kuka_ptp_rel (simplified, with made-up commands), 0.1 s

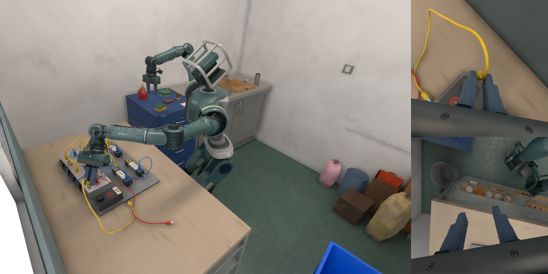R joints -9 140 25 116 -42 77 158, 360 -260 263, 3 0 -100, -85 53 -2, 40. L joints 104 46 -106 63 68 -86 84, 611 484 164, 21 51 -83, 92 -39 -1, 12. Torso joints 368. Base. Camera 340 1208 817, -22 -82 -52, -97 21 8

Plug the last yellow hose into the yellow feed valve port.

R: PTP_REL {A1 -0.07, A2 0.02, A3 0.00, A4 -0.03, A5 -0.01, A6 -0.03, A7 -0.01}
L: PTP_REL {A1 -0.61, A2 -3.37, A3 0.33, A4 -1.86, A5 0.47, A6 0.24, A7 -0.29}
L: GRIP(0.0)
